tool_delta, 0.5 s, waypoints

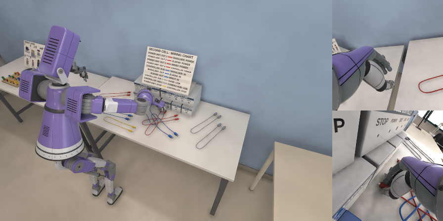R -76 1098 1151, 5 99 10, 95 -2 -30, 8, tips 15 35 124, 24 59 125, 6 57 125, -10 40 62. L -724 917 1373, 9 99 4, 21 2 -98, 25, tips 15 -27 124, 24 -67 125, 7 -67 125, -10 -41 66. Base. Camera 1113, -2 69 72, 100 3 0

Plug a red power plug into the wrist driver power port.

R500500500500500500492t502522492i499489496m500489495r500501495 L500500500500500500501t500500500i500500500m500500500r500500500 B500500500
